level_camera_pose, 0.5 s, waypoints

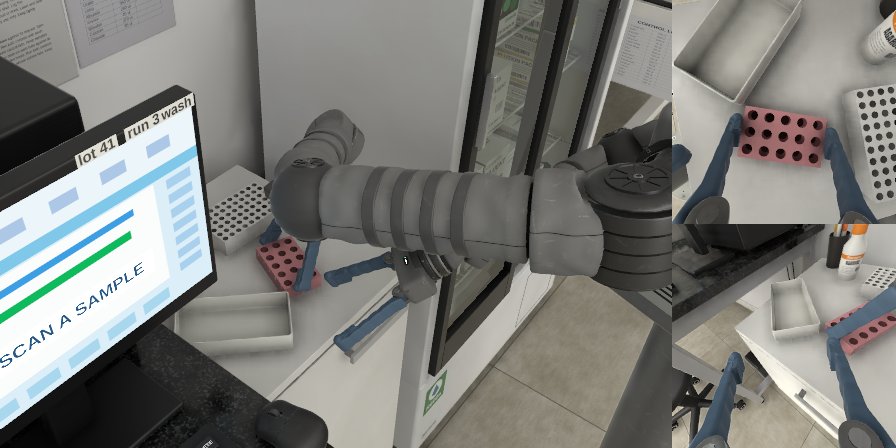R 18 896 824, -83 55 -10, -12 0 99, 124. L -76 932 970, -34 92 -20, -49 1 87, 120. Camera 1717, 1 66 76, 100 -2 0
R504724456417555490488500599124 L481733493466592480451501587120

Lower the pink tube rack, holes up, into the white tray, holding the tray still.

L481728493466592480451501587108
